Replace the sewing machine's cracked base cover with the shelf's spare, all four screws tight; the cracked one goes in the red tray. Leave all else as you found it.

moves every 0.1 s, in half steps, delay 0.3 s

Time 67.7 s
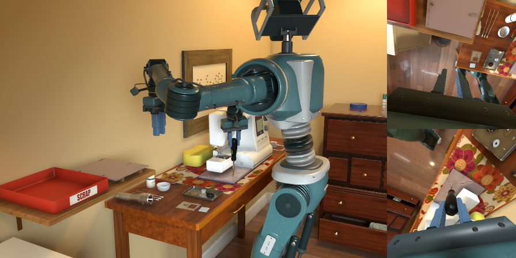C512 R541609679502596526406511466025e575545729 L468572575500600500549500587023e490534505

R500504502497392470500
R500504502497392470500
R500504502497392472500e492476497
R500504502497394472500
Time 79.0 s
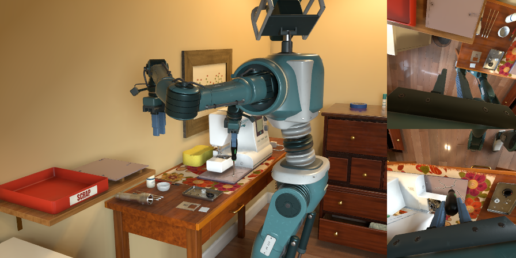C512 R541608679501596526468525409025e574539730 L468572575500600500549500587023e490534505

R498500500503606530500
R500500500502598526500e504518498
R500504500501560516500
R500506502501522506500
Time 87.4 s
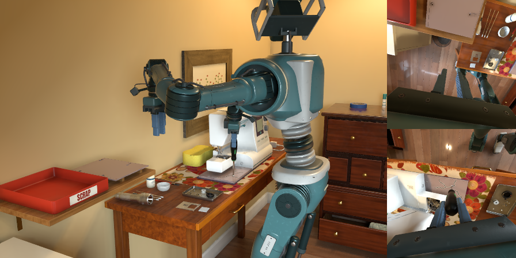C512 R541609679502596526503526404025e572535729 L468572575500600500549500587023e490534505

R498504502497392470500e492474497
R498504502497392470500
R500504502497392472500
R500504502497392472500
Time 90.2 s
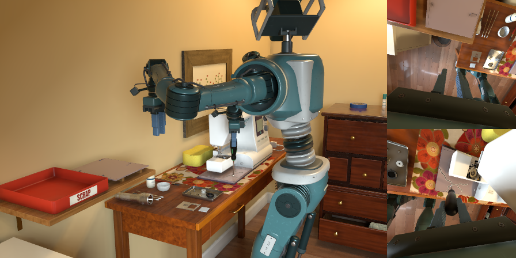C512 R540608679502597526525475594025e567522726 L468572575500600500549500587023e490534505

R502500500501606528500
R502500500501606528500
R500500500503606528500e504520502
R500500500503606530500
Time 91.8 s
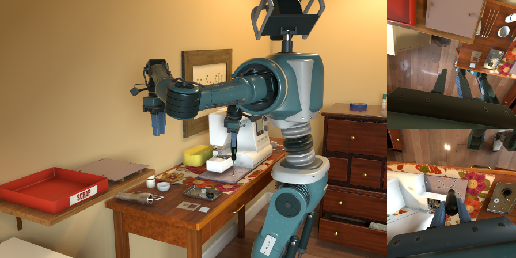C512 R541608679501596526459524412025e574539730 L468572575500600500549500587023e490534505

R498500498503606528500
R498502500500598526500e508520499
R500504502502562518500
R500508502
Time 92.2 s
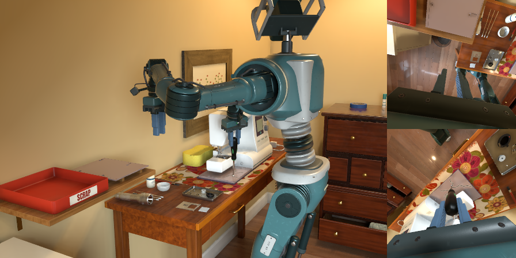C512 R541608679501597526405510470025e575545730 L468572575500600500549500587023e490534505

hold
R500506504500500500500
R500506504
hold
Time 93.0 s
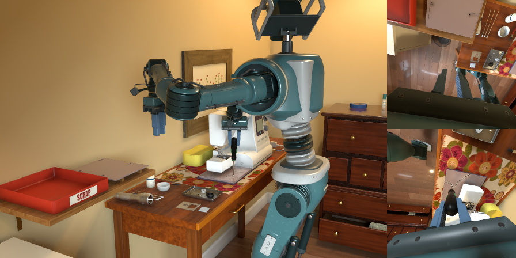C512 R541608679501597526400499508025e576546729 L468572575500600500549500587023e490534505

R500498500
hold
hold
R500500502
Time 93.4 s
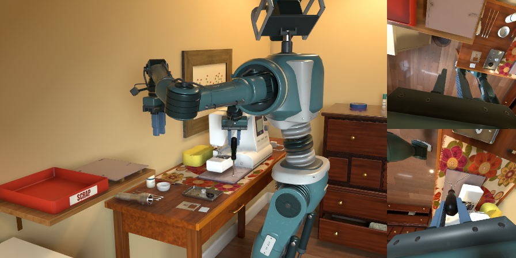C512 R541608679501597526400499507025e576546729 L468572575500600500549500587023e490534505

R500500504
R500504504
R500506502
R502506502
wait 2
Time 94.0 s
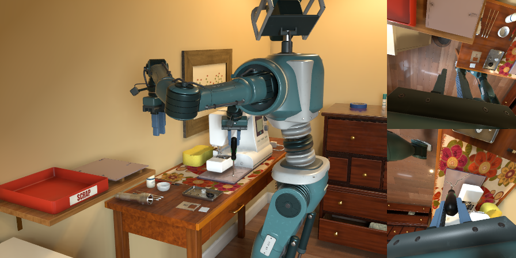C512 R541608679501597526400499507025e576546730 L468572575500600500549500587023e490534505

R500500502
R500496500
hold
R500498496
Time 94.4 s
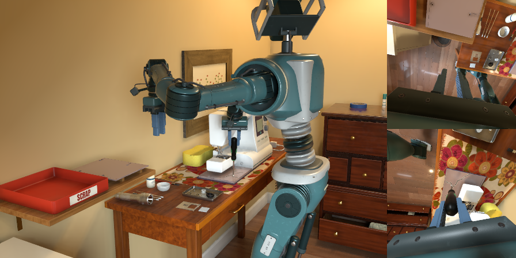C512 R541608679501597526400499507025e577546730 L468572575500600500549500587023e490534505

hold
hold
hold
hold
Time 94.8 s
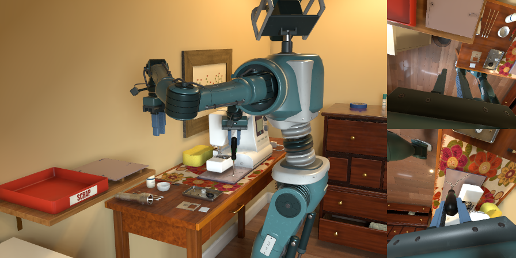C512 R541608679501597526400499507025e576546730 L468572575500600500549500587023e490534505

hold
R502504500
R502508502
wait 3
R500504500499456488500
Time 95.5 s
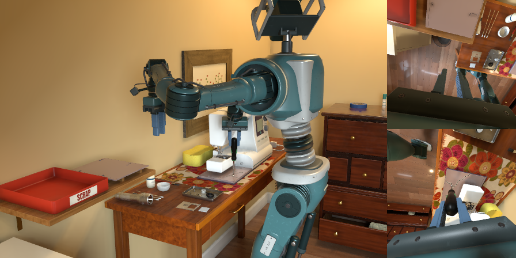C512 R541609679501596526400499507025e576546730 L468572575500600500549500587023e490534505

R500504500498412476500e492478501
R500504500497396470500
R500504502497394470500
R500504502497392470500
R500504502497392470500e494474503
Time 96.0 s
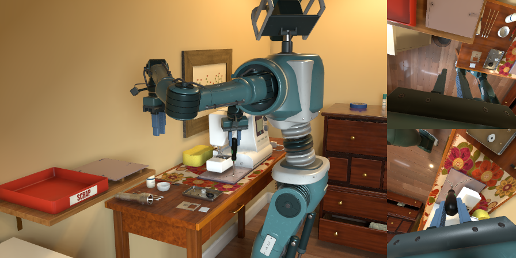C512 R541609679501596526403508476025e575544730 L468572575500600500549500587023e490534505

R500504502497392470500
R500504502497392470500
R500504502497394472500e492476497
R500504502497394472500
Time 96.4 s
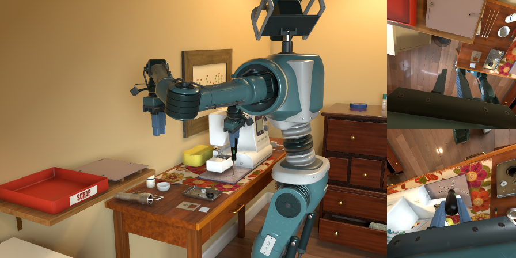C512 R541608679501596526463525411025e573538730 L468572575500600500549500587023e490534505

R500504502497392470500
R498504502497392470500
R498504502497392470500e492474497
R498504502497392470500
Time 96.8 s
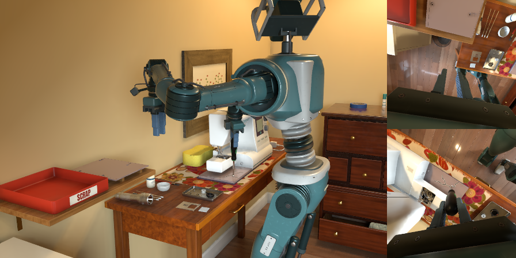C512 R541608679501596526543523413025e572533729 L468572575500600500549500587023e490535506

R498504502497394472500
R498504502497394472500e491474495
R498504502497392470500
R498504500497392470500
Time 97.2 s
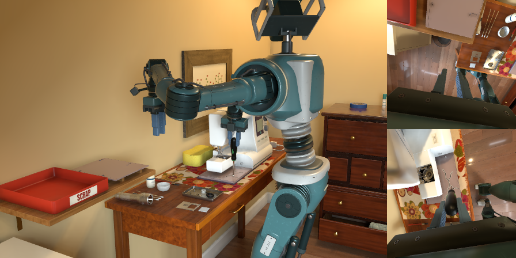C512 R541608680502597526592509462025e570529728 L468572575500600500549500587023e490534506

R498504500497394472500
R500504500497392472500
R500504500499392472500e487476489
R498504500499392472500
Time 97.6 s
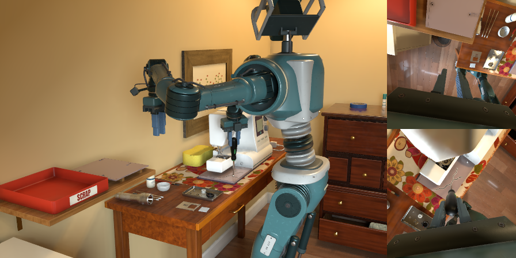C512 R541608680502597526591488540025e568524727 L468572575500600500549500587023e490534505

R498504500497394470500
R498504500497394470500
R500504500497392472500e498498498
R500504500497392472500
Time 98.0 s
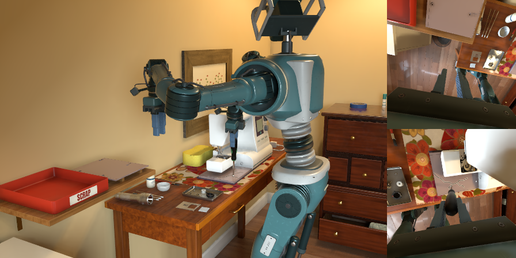C512 R541608679501597526521474594025e565518724 L468572575500600500549500587023e490534505

R500504500497392472500
R500504500500400474500
R500500500501438484500
R498496502500484496500
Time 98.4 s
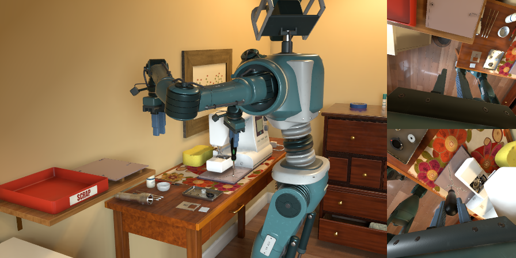C512 R541608679501597526442480579025e564516723 L468572575500600500549500587023e490534505

R498496502501540512500
R498496500502584524500
R498498500503602528500
R500500502501604528500
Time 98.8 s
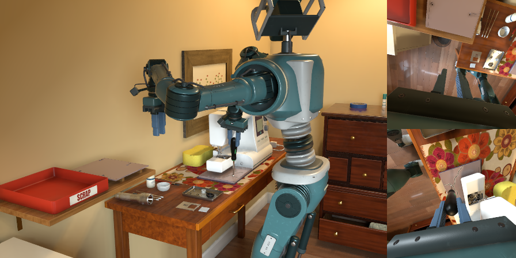C512 R541608679502597526416487553025e564514723 L468572575500600500549500587023e490534505

R500500502501606528500
R500500500501606530500
R500500500503606530500e504518504
R502500500503606528500
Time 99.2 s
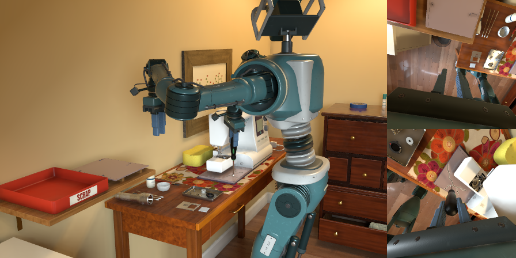C512 R540608679501597526474475593025e566518725 L468572575500600500549500587023e490534505

R502498500501606528500
R502500502501606530500
R500500502503606530500
R500500500503606528500e504518504
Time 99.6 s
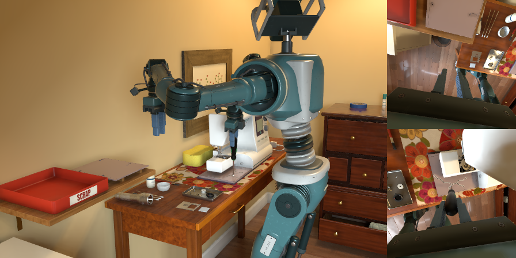C512 R541608679502597526562479576025e569524727 L468572575500600500549500587023e490534505

R502500498501606528500
R502500500501606530500
R502500500503606530500e506520503
R502500500503604528500
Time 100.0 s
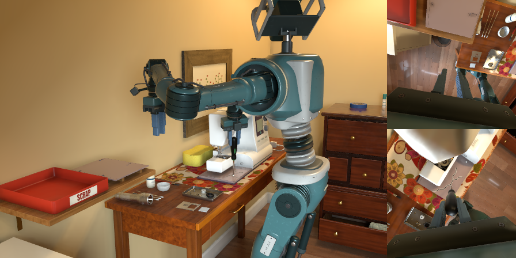C512 R541608680501597526598494517025e570528728 L468572575500600500549500587023e490534505

R500500498503604528500
R502500498503606528500e504514504
R502500498501606530500e502504500
R500500498503606530500
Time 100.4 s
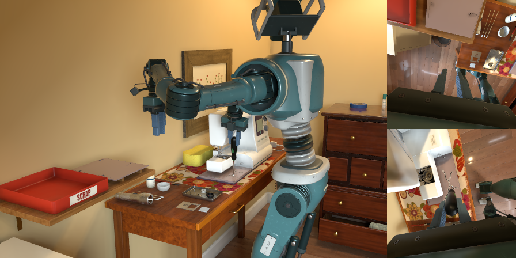C512 R541608680501597526580515442025e572532729 L468572575500600500549500587023e490534505

R500500500503606528500
R500500500501606528500
R500500498501606530500e506520499
R500500498503606530500
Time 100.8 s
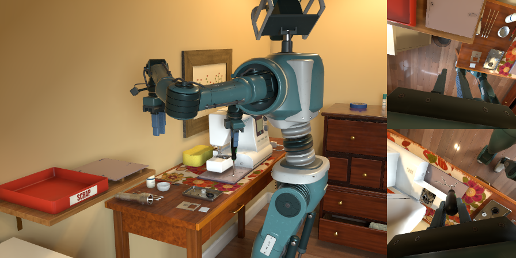C512 R541608679501597526499526403025e573537730 L468572575500600500549500587023e490534505

R500500498503606528500
R500500498503606528500
R498500500503606528500e504518500
R498500500503600528500
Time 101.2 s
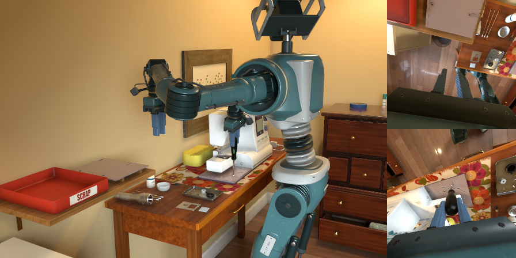C512 R541608679501597526426518435025e575542730 L468572575500600500549500587023e490534505

R500500500502562518500
R500500500501522506500
hold
hold
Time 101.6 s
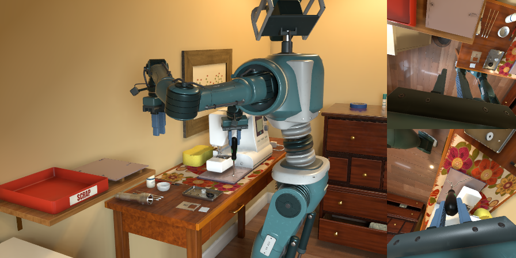C512 R541608679501596526400502498025e576546730 L468572575500600500549500587023e490534505

hold
R500500498
R498504500
R498506502
R500504502
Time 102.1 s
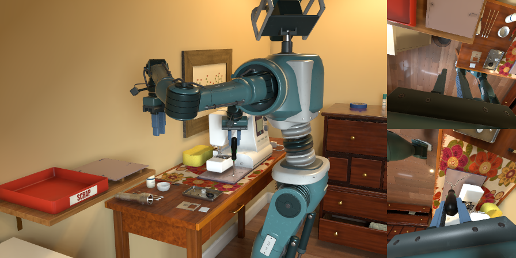C512 R541608679501596526400499507025e576546729 L468572575500600500549500587023e490534505

hold
hold
R500504500499456488500
R502504500498412476500
R502504500497394472500e494474503
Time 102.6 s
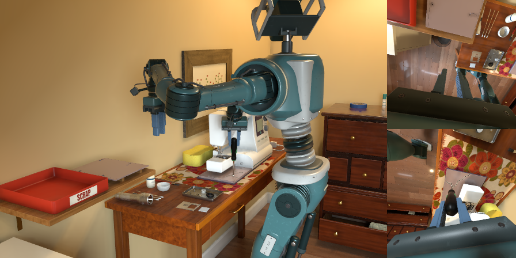C512 R541608679501596526400500507025e576547729 L468572575500600500549500587023e490534505

R500504502497392470500
R500504502497394470500
R500504502497394470500
R500504502497392470500e494474503
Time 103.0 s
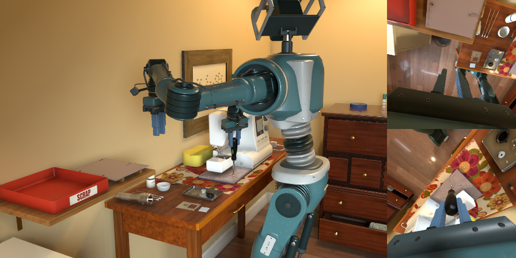C512 R541608679501596527422518440025e574542730 L468572575500600500549500587023e490534505

R500504502497392470500
R500504502497392472500
R500504502497392472500e494474499
R500504502497394470500
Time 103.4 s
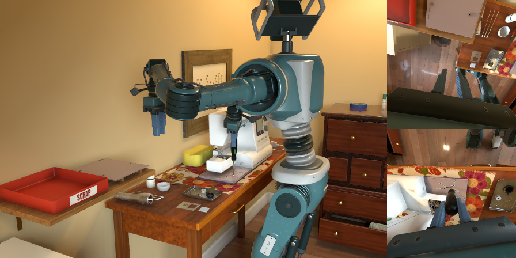C512 R541608679502596527493527404025e573537729 L468572575500600500549500587023e490534505

R498504502497394470500
R498504502497392470500
R500504502497392470500
R500504502497392472500e494474497
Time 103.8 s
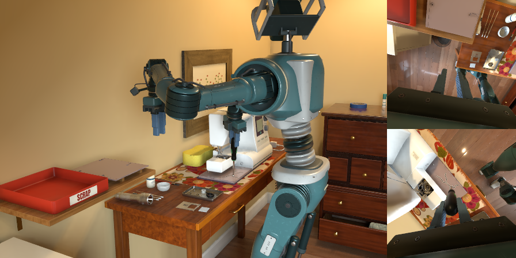C512 R541608679502596527568518429025e571532729 L468572575500600500549500587023e490534505

R498504502497392470500
R498504502497392470500
R498504502497394472500
R498504500497394472500e489476491
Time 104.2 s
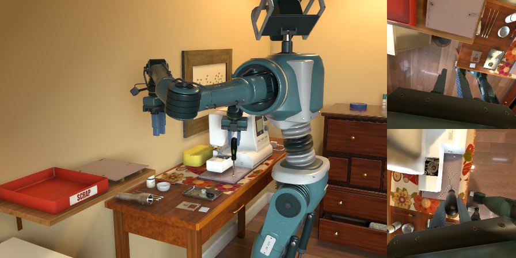C512 R541608679502596526600498501025e569526728 L468572575500600500549500587023e490534505

R498504500497392470500
R498504500497392470500
R500504500497392472500
R500504500497392472500e489478489
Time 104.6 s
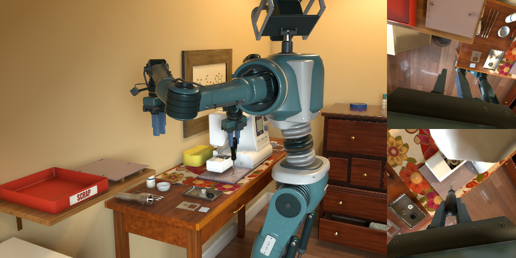C512 R541608679502597526574481565025e568523727 L468572575500600500549500587023e490534505

R500504500497392472500
R500504500499394472500e493494495
R500504500499392472500e498506500
R500504500497392470500
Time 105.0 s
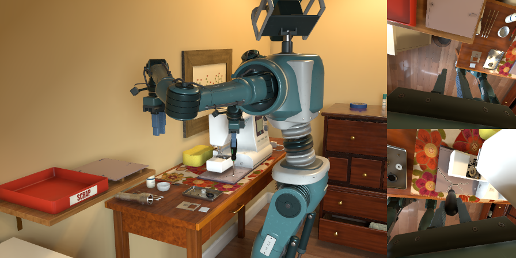C512 R541608679501597526500474597025e566518725 L468572575500600500549500587023e490534505

R500504502497400472500
R500500500499438484500
R500496500500484496500
R498496500501538512500
